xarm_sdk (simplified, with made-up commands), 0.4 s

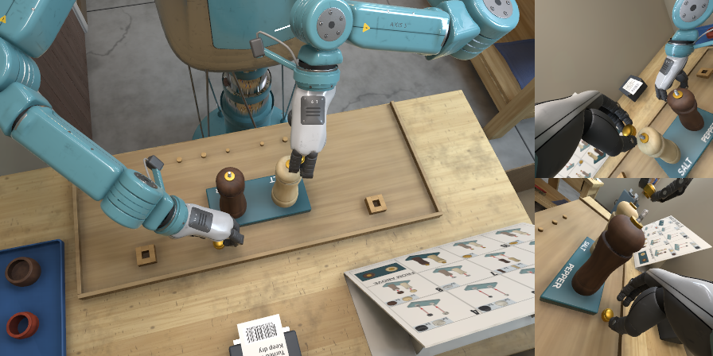R 513 -174 72, 0 0 -100, 37 93 0, 31, tips 15 24 125, 23 70 125, 6 70 125. L 457 -10 228, 0 0 -100, -98 21 0, 17, tips 15 -30 124, 24 -62 125, 6 -62 125. Base. Camera 735 -155 819, -39 13 -91, 24 97 4
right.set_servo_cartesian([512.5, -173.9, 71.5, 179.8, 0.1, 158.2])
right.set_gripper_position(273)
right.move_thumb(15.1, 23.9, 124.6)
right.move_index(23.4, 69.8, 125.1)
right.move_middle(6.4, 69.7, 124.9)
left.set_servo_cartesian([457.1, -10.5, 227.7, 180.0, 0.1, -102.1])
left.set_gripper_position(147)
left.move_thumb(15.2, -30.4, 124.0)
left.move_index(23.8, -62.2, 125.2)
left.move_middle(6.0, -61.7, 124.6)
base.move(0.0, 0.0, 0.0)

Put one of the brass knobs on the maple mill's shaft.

right.set_servo_cartesian([512.6, -174.0, 71.8, 179.8, 0.1, 158.2])
right.set_gripper_position(277)
right.move_thumb(15.2, 23.9, 125.2)
right.move_middle(6.3, 69.1, 125.2)
left.set_servo_cartesian([446.4, -17.0, 220.3, 180.0, 0.1, -102.1])
left.set_gripper_position(18)
left.move_thumb(17.1, -46.0, 119.2)
left.move_index(22.3, -53.4, 122.3)
left.move_middle(5.8, -55.0, 121.8)
base.move(-0.1, -0.1, 0.0)
